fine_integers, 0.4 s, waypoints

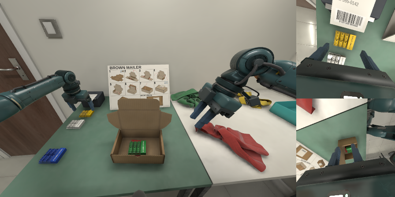R 358 -194 181, 4 37 -93, -100 8 -1, 34. L 622 346 61, 13 0 -99, -4 -100 0, 98. Base. Camera 119 -7 425, 85 -6 -52, -8 -100 0
35831,-19400,18124,-19267,20826,3617,3417,62247,34602,6088,-31344,553,-2048,9826,0,0,0

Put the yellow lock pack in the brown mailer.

35829,-19404,18110,-19270,20825,3632,3417,63593,35297,5786,-31294,556,-2179,9826,-2,-2,-2
